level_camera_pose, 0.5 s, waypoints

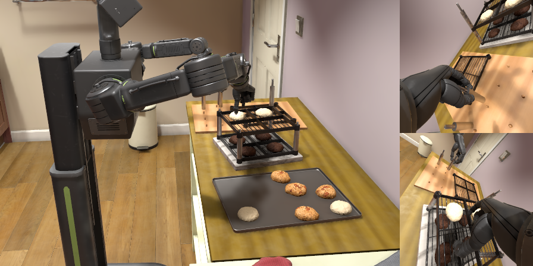R 130 519 1418, 0 100 0, 40 0 92, 42, tips 12 2 100, 13 77 101, 6 37 62, -8 34 55, -18 33 49. L 78 568 1793, 0 100 0, -94 0 35, 9, tips 12 -28 104, 20 -50 106, 4 -50 105, -8 -33 51, -18 -33 46. Camera 1551, 0 39 92, 100 1 0
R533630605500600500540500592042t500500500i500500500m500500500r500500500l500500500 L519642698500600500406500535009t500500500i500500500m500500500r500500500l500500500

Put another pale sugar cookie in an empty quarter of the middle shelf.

R532633571500600500558500582042m500500499l500500501 L518624667500600500417500556000t501487496i499508498m501505498r500499497l500499498
